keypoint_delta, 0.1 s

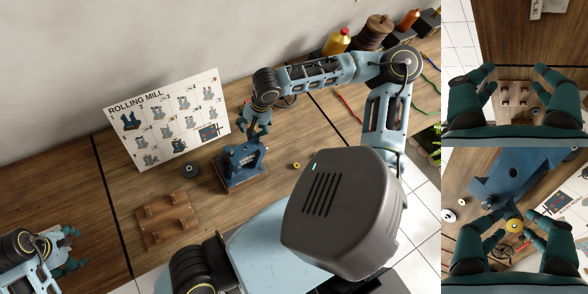R 132 684 376, -1 100 0, -94 0 34, 34, tips 19 -25 131, 19 25 131, -19 24 131, -19 -24 131. L -387 715 -5, 0 100 0, -44 0 90, 61, tips 19 39 131, 19 -39 131, -19 -39 131, -19 39 131. Base. Camera 915, 3 91 40, 100 -4 0

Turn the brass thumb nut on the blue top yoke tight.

R501499501506501530492501471t500500500i500500500m500500500r500501500 L500500500498500504502500496t500500500i500500500m500500499r500500500 B500500500
